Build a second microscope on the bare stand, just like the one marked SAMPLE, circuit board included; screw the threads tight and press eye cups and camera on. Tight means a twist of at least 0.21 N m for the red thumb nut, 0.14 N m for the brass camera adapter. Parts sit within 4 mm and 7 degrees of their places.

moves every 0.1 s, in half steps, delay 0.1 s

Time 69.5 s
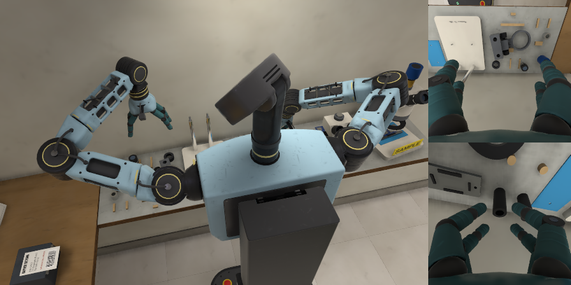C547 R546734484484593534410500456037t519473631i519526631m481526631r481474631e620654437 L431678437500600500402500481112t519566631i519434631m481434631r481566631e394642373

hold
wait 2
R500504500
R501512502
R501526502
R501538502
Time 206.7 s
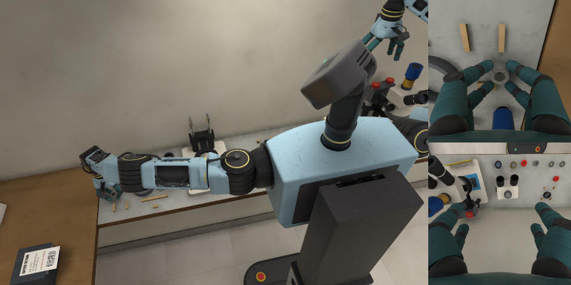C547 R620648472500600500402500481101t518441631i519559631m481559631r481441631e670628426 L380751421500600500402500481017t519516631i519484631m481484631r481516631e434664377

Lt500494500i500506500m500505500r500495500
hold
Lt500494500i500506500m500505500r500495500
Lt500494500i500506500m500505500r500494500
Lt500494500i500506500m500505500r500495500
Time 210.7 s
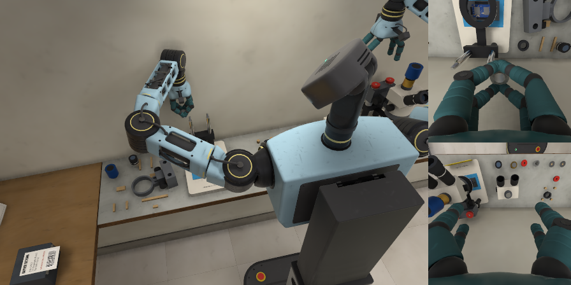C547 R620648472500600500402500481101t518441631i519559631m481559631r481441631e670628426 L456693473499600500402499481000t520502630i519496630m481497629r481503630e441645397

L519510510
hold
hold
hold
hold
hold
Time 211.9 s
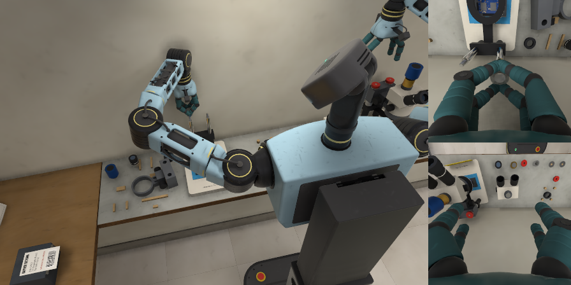C547 R620648472500600500402500481101t518441631i519559631m481559631r481441631e670628426 L459694475500600500402500481000t520502630i519496630m481497629r481503630e442645400

hold
L500500496
L502502493498500501500
L501504491496500501500
L502508493e505494507
L502512495496500500500
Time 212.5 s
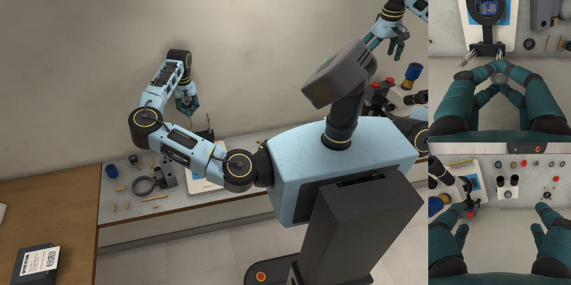C547 R620648472500600500402500481101t518441631i519559631m481559631r481441631e670628426 L459695475500600499402500481000t520502630i519496630m481497629r481503630e442645400

L502512495
L500512496
L500512496
L501514497
L501514497
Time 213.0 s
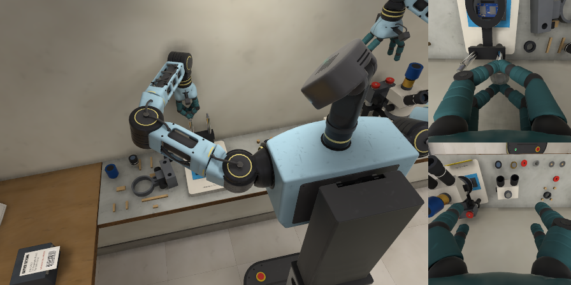C547 R620648472500600499402500481101t518441631i519559631m481559631r481441631e670628426 L459697474500600497402499481000t520502630i519496630m481497629r481503630e442645401

L499514498
L499514498
L499514498
L501514497
L501512497
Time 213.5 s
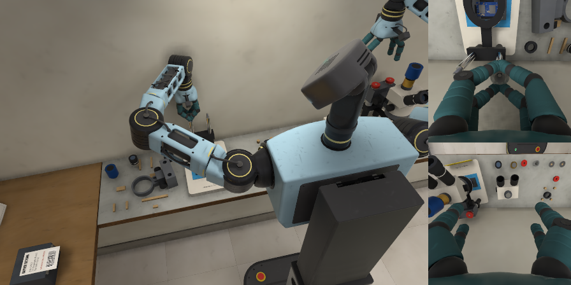C547 R620648472500600500402500481101t518441631i519559631m481559631r481441631e670628426 L459701474500600497402499481000t520503630i519496630m481497629r481503630e442646401

L501510497
L501508497
hold
hold
hold
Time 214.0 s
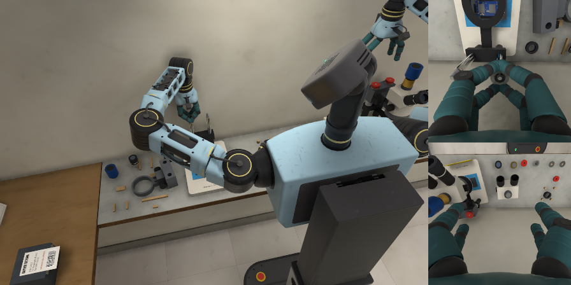C547 R620648472500600499402500481101t518441631i519559631m481559631r481441631e670628426 L459703474500600497402499481000t520503630i519496630m481497629r481503630e442647401

hold
L501502497
L501508497
L499520498
L499532496
L499548496
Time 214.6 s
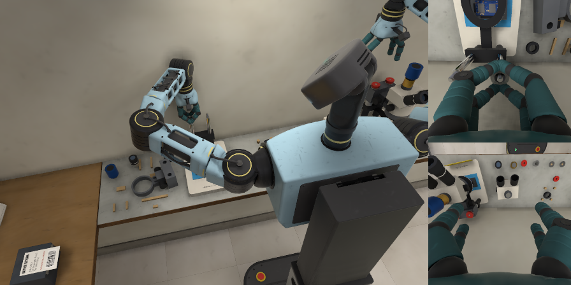C547 R620648472500600500402500481101t518441631i519559631m481559631r481441631e670628426 L459705474500600497402499481000t520503630i519496630m481497629r481503630e442647401

L500558496
L500566496i500509496
L501566497
L499560496e503512508
L500550496
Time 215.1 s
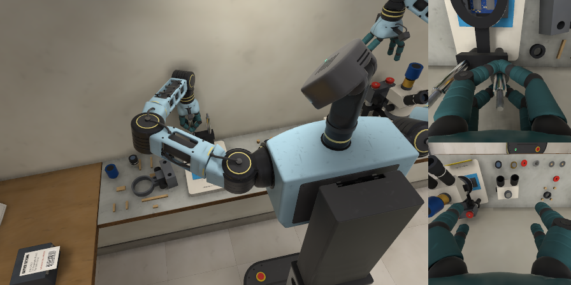C547 R620648472500600499402500481101t518441631i519559631m481559631r481441631e670628426 L459717474500600497402499481000t520503630i519496631m481497629r481503630e442651401

L501534497
L501522497
L499512496
hold
hold
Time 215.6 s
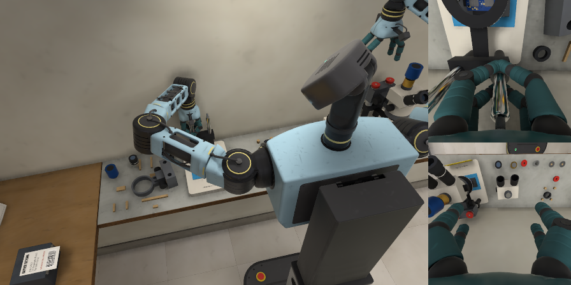C547 R620648472500600500402500481101t518441631i519559631m481559631r481441631e670628426 L459723474500600497402499481000t520503630i519496631m481497629r481503630e442653402

hold
hold
L499500498
hold
hold
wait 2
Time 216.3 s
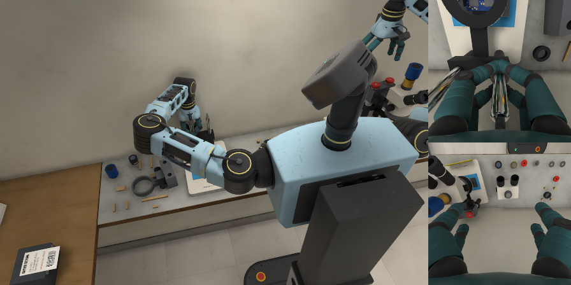C547 R620648472500600500402500481101t518441631i519559631m481559631r481441631e670628426 L459723474500600497402499481000t520503630i519496631m481497629r481503630e442653402

hold
L499500498
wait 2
Lt499497498i500506496m500504498r500496497
Lt499504500i500498499m500497500r500503500
Lt499511501i500491500m500490501r500511501
Lt499512501i500488501m500488502r500512502
Lt499511501i500489501m500488502r500512501
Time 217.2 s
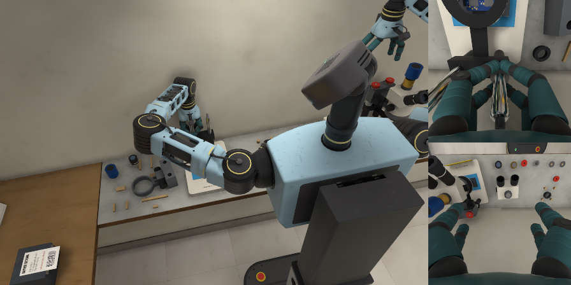C547 R620648472500600500402500481101t518441631i519559631m481559631r481441631e670628426 L459723474500600497402499481002t519509631i519492630m481492630r481509630e442653402

Lt500505500m500494501r500506500
Lt500501500i500498500m500498500r500502500
hold
Li500501500
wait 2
L501492497
L501482497
L501460497
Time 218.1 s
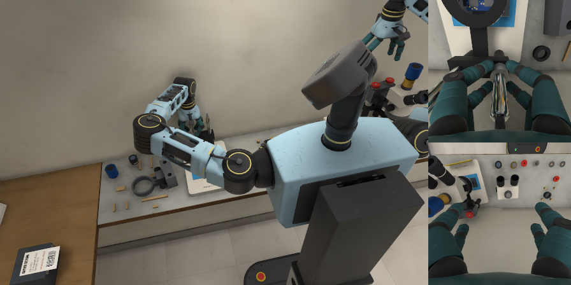C547 R620648472500600500402500481101t518441631i519559631m481559631r481441631e670628426 L459723474500600497402499481016t519516631i519484631m481484631r481516631e442653402

L501438497
L503418497
L506404498
L511396500
L518390502e512462510
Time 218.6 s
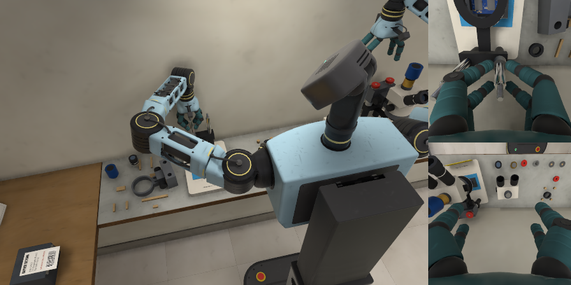C547 R620648472500600499402500481101t518441631i519559631m481559631r481441631e670628426 L460711474500600498402499481016t519516631i519484631m481484631r481516631e442650401

L525390505e518456515
L536392506
L548400508
L562410507
L581428506
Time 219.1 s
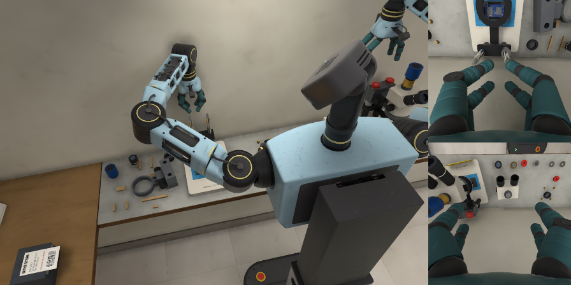C547 R620648472500600499402500481101t518441631i519559631m481559631r481441631e670628426 L465689475500600498402499481016t519516631i519484631m481484631r481516631e445642403

L599448504
L617476499502500499500e537472537
L626498494
L630522488
L630538482
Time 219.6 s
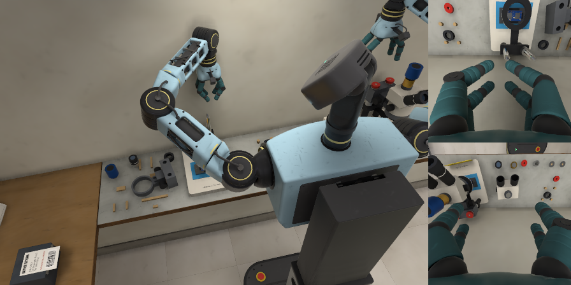C547 R620648472500600499402500481101t518441631i519559631m481559631r481441631e670628426 L485679477499600498402499481016t519516631i519484631m481484631r481516631e451636410

L628552476
L624558471e536506540
L620564468501500497500e538506539
L619568464e543506542
L616572461e546512543
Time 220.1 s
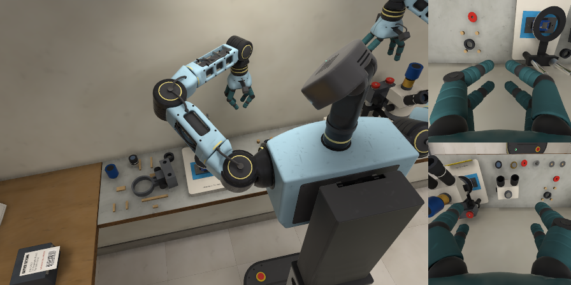C547 R620648472500600499402500481101t518441631i519559631m481559631r481441631e670628426 L511689473499600498402499481016t519516631i519484631m481484631r481516631e459636418

L614576458e550514543
L611578455501500497500
L609580453
L607580450
L605580449
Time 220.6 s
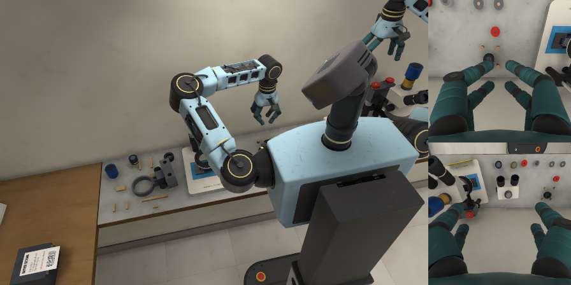C547 R620648472500600499402500481101t518441631i519559631m481559631r481441631e670628426 L532702466499600499402499480016t519516631i519484631m481484631r481516631e469638426

L604582447501500497500
L601582444e580528537
L600584442
L597584441
L595586439501500497500
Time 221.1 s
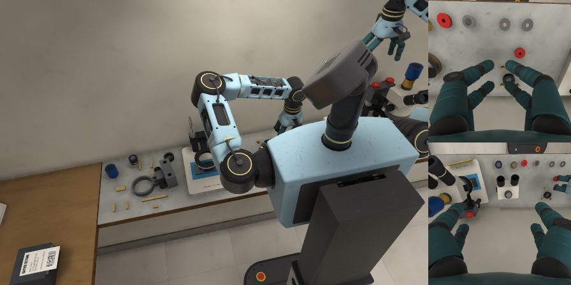C547 R620648472500600499402500481101t518441631i519559631m481559631r481441631e670628426 L553719456499600499402499480016t519516631i519484631m481484631r481516631e485644435

L589584440
L575578444
L560570454
L541556466
L524540478e532522501
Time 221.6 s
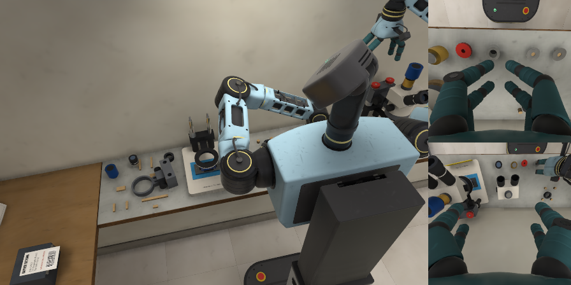C547 R620648472500600499402500481101t518441631i519559631m481559631r481441631e670628426 L571736445499600499402499480016t519516631i519484631m481484631r481516631e502653439

L510524488e517510500
hold
L499504496502500499500
hold
hold
